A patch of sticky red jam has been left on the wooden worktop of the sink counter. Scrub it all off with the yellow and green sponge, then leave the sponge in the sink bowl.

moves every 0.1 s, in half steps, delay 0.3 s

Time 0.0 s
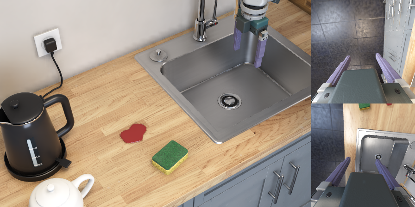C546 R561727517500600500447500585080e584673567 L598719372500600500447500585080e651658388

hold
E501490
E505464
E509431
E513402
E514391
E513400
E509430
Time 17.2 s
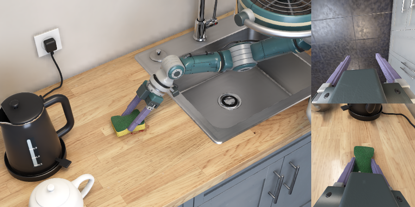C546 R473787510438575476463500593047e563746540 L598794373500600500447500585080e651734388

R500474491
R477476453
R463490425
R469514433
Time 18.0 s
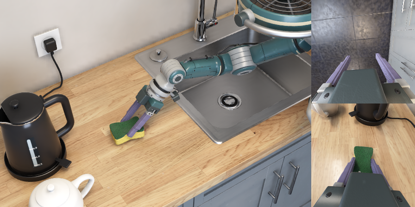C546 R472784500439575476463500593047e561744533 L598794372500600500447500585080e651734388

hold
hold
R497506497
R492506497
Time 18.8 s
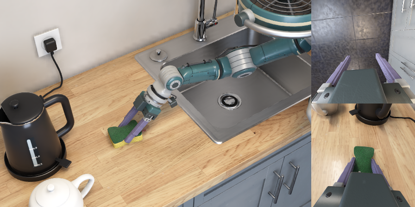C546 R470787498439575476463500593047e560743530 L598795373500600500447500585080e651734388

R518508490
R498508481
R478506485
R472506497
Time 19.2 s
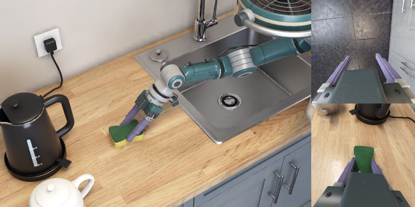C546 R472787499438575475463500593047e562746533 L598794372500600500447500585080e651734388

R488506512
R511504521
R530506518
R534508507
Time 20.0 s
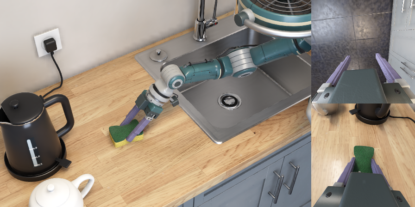C546 R472787500438575476463500593047e562746533 L598794372500600500447500585080e651734388

R489506514
R509502525
R519488524
R527474521
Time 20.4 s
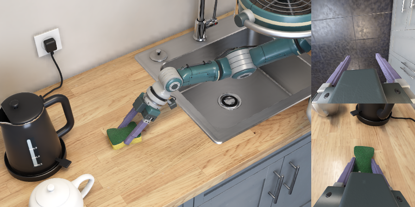C546 R469787497439575476463500593047e559742528 L598794372500600500447500585080e651734388

R547476528
R572490536
R572512536
R546530521
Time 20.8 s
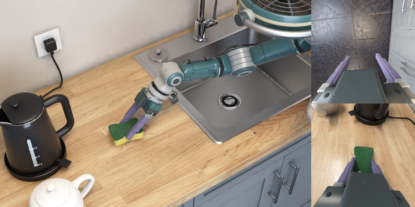C546 R472784501439575476463500593047e561744534 L598795372500600500447500585080e651734388

R517530508
R497516499
R500510496
R511508491
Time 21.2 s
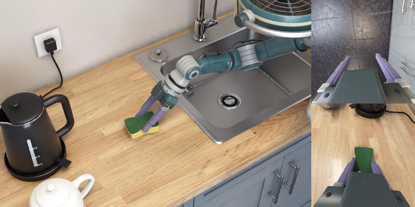C546 R484785507439575476463500593047e569751547 L598794373500600500447500585080e651734388

R521508498
R526508510
R512508519
R490508517
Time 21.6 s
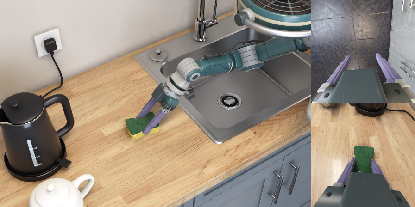C546 R484787507438575476463500593047e570752547 L598795373500600500447500585080e651734388

R475506502
R475504487
R491504480
R514506483
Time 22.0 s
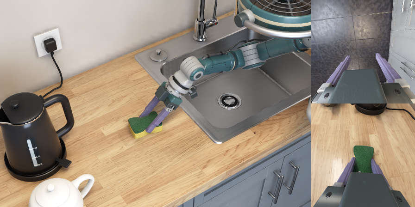C546 R486787509438575475463500593047e571752549 L598794372500600500447500585080e651734388

R530506498
R531506515
R513506520
R489508516
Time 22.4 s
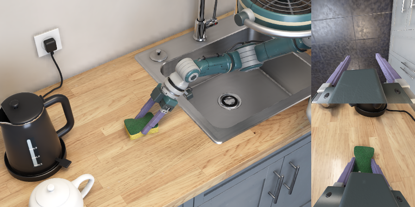C546 R484787506438575476463500593047e570752546 L598794373500600500447500585080e651734388

R475506502
R473504488
R491504480
R514506483
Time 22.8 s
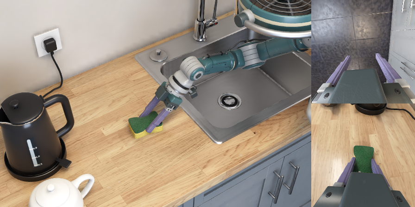C546 R486787509438575475463500593047e571752549 L598794372500600500447500585080e651734388

R525496491
R518478496
R517456504
R522434510
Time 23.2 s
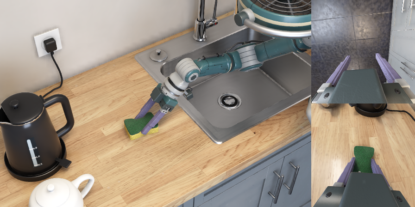C546 R484787506438575476463500593047e570752546 L598794373500600500447500585080e651734388

R529428516e498476536
R533434516
R528450514
R519468509
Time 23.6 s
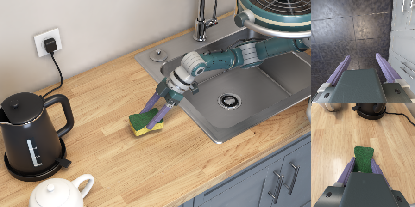C546 R488779507439575476463500593047e570750549 L598794372500600500447500585080e651734388

R509482505
R503492503
hold
hold
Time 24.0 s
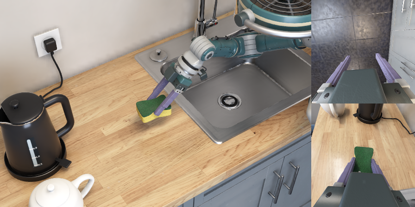C546 R494768510439575476463500593047e570747555 L598794372500600500447500585080e651734388

hold
hold
hold
hold
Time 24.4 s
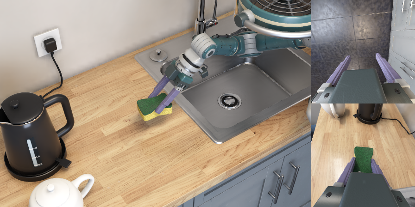C546 R494767510439575476463500593047e570746555 L598794372500600500447500585080e651734388

hold
R487512506
R475524513
R459538522
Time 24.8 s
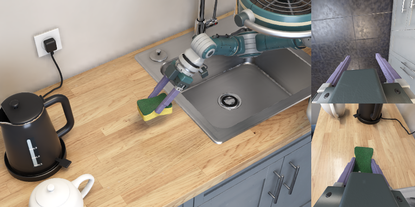C546 R494767510439575476463500593047e570746555 L598794372500600500447500585080e651734388

R448548527
R441554530
R441552530
R454546524
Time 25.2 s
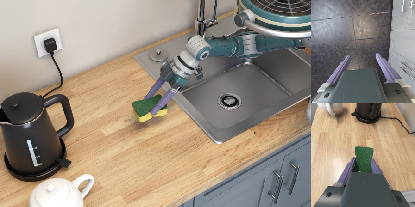C546 R489771512439575476463500593047e570747554 L598794372500600500447500585080e651734388

R468538516
R482534510
R491528504
R491518500
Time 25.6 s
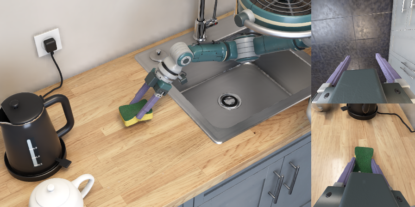C546 R478782518439575475463500593047e567746550 L598794372500600500447500585080e651734388

R490510498
R496506506
R504506514
R519506514
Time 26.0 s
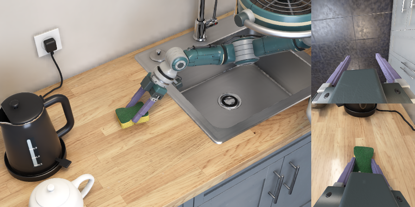C546 R475787519439575475463500593047e566746547 L598794373500600500447500585080e651734388

R528506503
R517506488
R498506479
R479506483
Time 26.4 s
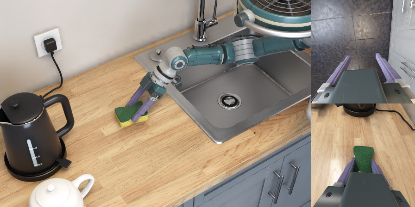C546 R476787520438575475463500593047e567747548 L598794372500600500447500585080e651734388

R473506494
R488504512
R510504522
R527506517
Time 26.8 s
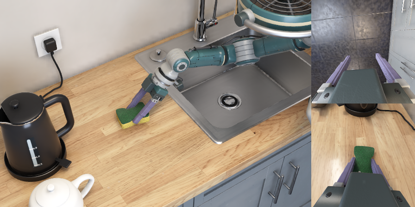C546 R475787518438575476463500593047e566747547 L598795373500600500447500585080e651734388

R532506503
R519506488
R500504476
R493488468
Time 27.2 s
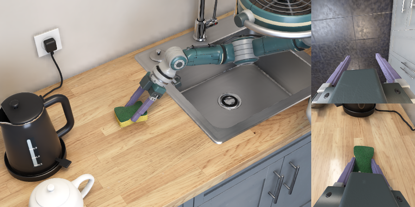C546 R475787520438575475463500593047e566747548 L598794372500600500447500585080e651734388

R491472460
R489474439
R483488416
R483498401
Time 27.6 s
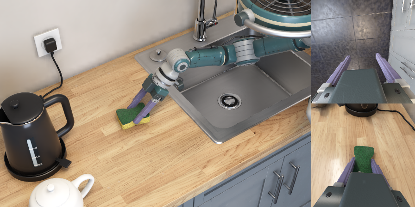C546 R476786517439575476463500593047e566747547 L598795373500600500447500585080e651734388

R482502403
R486518428
R491532454
R491526480
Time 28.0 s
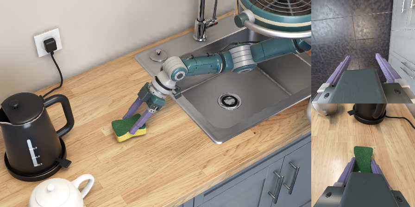C546 R473783501439575476463500593047e562745536 L598794372500600500447500585080e651734388

R491512489
R502508490
R516508491
R524506505
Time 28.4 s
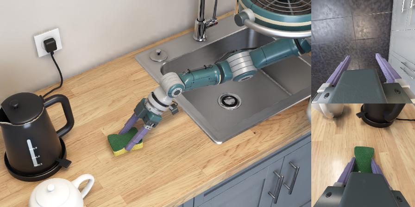C546 R471787491439575476463500593047e559742525 L598794373500600500447500585080e651734388

R523506518
R505508522
R482508514
R473506499
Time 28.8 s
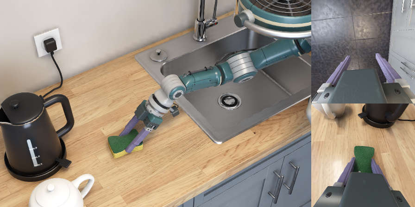C546 R472787489438575476463500593047e560744526 L598794372500600500447500585080e651734388

R478506485
R501504482
R524506490
R534506507
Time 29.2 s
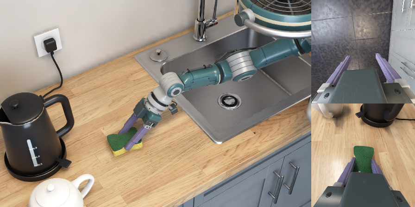C546 R470787491439575475463500593047e559742525 L598794372500600500447500585080e651734388

R529506522
R506508524
R484504518
R484486513
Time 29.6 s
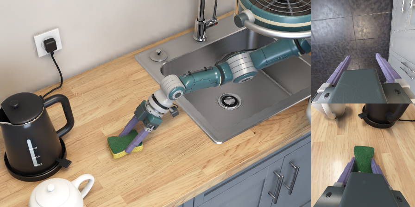C546 R472787489438575476463500593047e560744526 L598794372500600500447500585080e651734388

R500466515
R527452527
R553446540
R571448552
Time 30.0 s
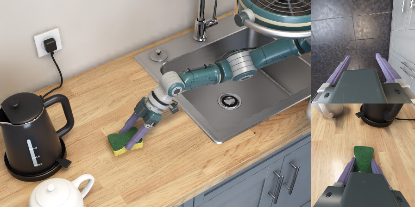C546 R471786492439575475463500593047e560743527 L598794372500600500447500585080e651734388

R574452555
R571458552
R562462547
R547472534
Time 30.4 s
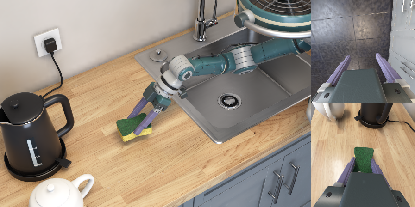C546 R480776499438575476463500593047e563747539 L598794372500600500447500585080e651734388

R529482522
R514492511
hold
hold
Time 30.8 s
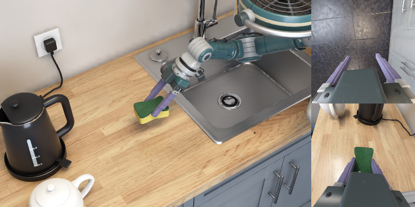C546 R492768508438575476463500593047e569747553 L598794373500600500447500585080e651734388

hold
R516506513
R537514525
R561522541
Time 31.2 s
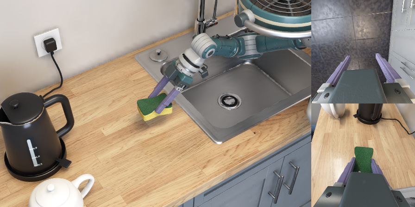C546 R494767510439575476463500593047e570747554 L598794372500600500447500585080e651734388

R576526550
R584524557
R588524562
R589522564
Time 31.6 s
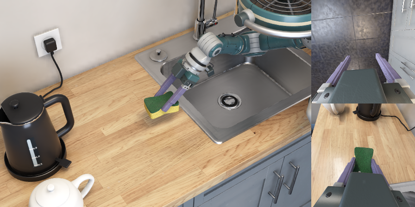C546 R501769514439575476463500593047e576749561 L598794372500600500447500585080e651734388

R590518566
R590514566
R588514566
R585524565
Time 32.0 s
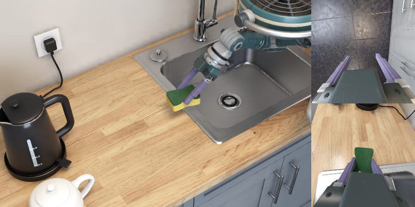C546 R518774527438575475463500593047e596753570 L598794372500600500447500585080e651734388

R580540559
R558568542
R535592524
R514606511
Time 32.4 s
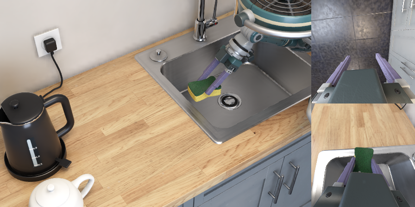C546 R536777540439575476463500593047e621755571 L598794373500600500447500585080e651734388

R506610504
R501612502
R500608500e495526467
R500598500e490524472
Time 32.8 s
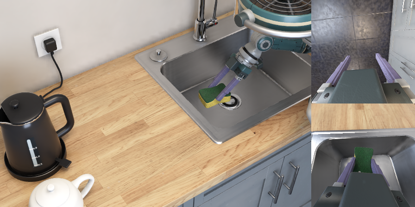C546 R545794546439575476463500593047e636756563 L598794372500600500447500585080e651734388

R502584499e487520480
R503562501
R501544502
R500530500
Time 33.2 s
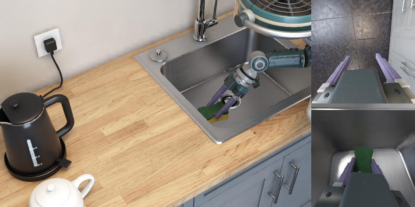C546 R544816546439575475463500593047e636760557 L598794372500600500447500585080e651734388

R500522500
R500514500
hold
hold
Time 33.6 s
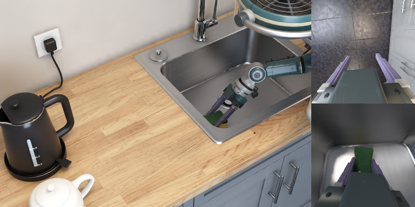C546 R545826546439575476463500593047e634763556 L598794372500600500447500585080e651734388

hold
R500500500500500500533
hold
hold
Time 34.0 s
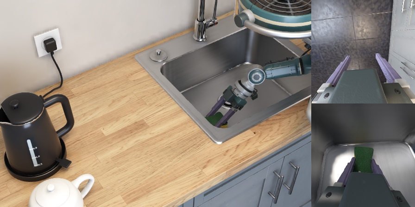C546 R545828546439575476463500593047e633763555 L598794372500600500447500585080e651734388

hold
hold
hold
hold
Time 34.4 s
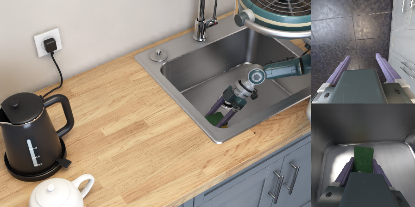C546 R545828546439575476463500593059e633763555 L598794372500600500447500585080e651734388

hold
R500488500
R500466500
R500438500501500497500
